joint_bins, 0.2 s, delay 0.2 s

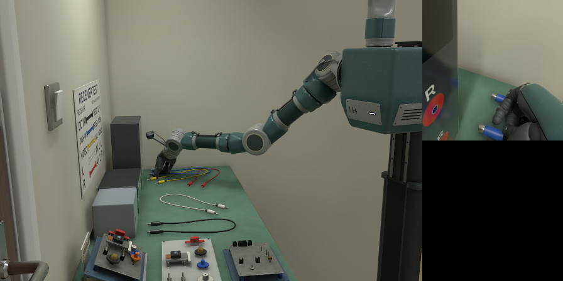R joints 33 31 33 45 -23 -52 80, 527 -702 -3, 41 -11 -90, -26 -97 0, 11, tips 18 29 106, 18 66 108, 6 43 74, -10 40 66, -22 39 60. Torso joints 727. Base. Camera 874 922 495, -34 -92 -21, -94 35 -1

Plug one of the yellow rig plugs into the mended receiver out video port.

128 128 128 128 128 128 128 9 128 128 128 128 126 128 128 128 128 128 128 128 128 128 128 128 128 128 128
